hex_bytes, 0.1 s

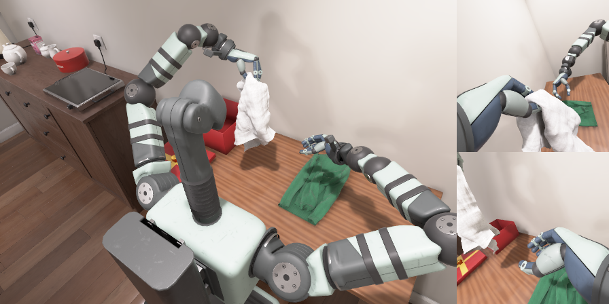R 170 654 702, -83 46 30, 37 7 93, 29, tips 13 20 104, 17 61 105, 4 61 105, -10 61 102. L 27 468 818, 21 88 -43, -97 24 0, 0, tips 12 -30 105, 18 -44 106, 2 -42 106, -11 -40 103. Base. Camera 863, -8 67 73, 99 11 0

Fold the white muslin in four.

84581E83A836868870B9C8008547E28007C77F38007DD7EC800800800800800800800800800FFF800800800800800800800800800800800800800800800
